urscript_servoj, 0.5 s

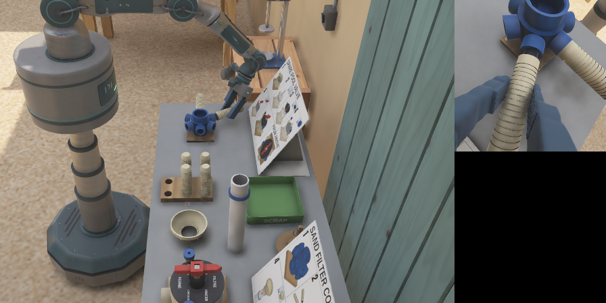R joints -24 86 51 -12 75 -16, 573 183 56, -38 -40 -83, -72 69 0, 32. Torso joints 398. Base. Camera 899 -1351 1192, -15 74 -65, 97 22 3
servoj([-0.4151, 1.5048, 0.8828, -0.2178, 1.3048, -0.2775])
rq_move(165)
set_torso([0.398])
set_base([0.000, 0.000, 0.0000])

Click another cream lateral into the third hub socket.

servoj([-0.4004, 1.4413, 1.0366, -0.2322, 1.2152, -0.2661])
rq_move(255)
set_base([0.000, 0.000, 0.0003])
